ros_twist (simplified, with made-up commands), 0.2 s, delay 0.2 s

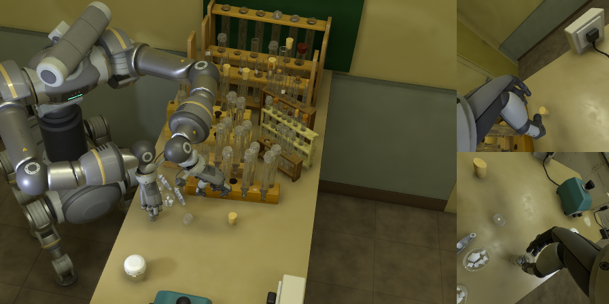R 638 64 74, -31 0 -95, 94 -16 -30, 19, tips 13 23 105, 20 54 106, 6 55 105, -8 35 50, -18 34 46. L 790 186 190, 0 0 -100, -53 -85 0, 25, tips 13 -13 91, 13 -66 91, 5 -36 62, -8 -34 56, -18 -32 50. Camera 1750 -446 1501, -58 41 -70, 55 83 3

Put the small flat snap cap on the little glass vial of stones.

right_twist: {linear: {x: -0.001, y: 0.005, z: -0.006}, angular: {x: 0.00, y: 0.00, z: 0.00}}
right_gripper: {position: 0.004}
right_thumb: {thumb_x: 0.000, thumb_y: 0.000, thumb_z: 0.000}
right_index: {index_x: 0.000, index_y: 0.000, index_z: 0.000}
right_middle: {middle_x: 0.000, middle_y: 0.000, middle_z: 0.000}
right_ring: {ring_x: 0.000, ring_y: 0.000, ring_z: 0.000}
right_little: {little_x: 0.000, little_y: 0.000, little_z: 0.000}
left_twist: {linear: {x: 0.000, y: 0.000, z: 0.000}, angular: {x: 0.00, y: 0.00, z: 0.00}}
left_gripper: {position: 0.025}
left_thumb: {thumb_x: 0.000, thumb_y: 0.000, thumb_z: 0.000}
left_index: {index_x: 0.000, index_y: 0.000, index_z: 0.000}
left_middle: {middle_x: 0.000, middle_y: 0.000, middle_z: 0.000}
left_ring: {ring_x: 0.000, ring_y: 0.000, ring_z: 0.000}
left_little: {little_x: 0.000, little_y: 0.000, little_z: 0.000}
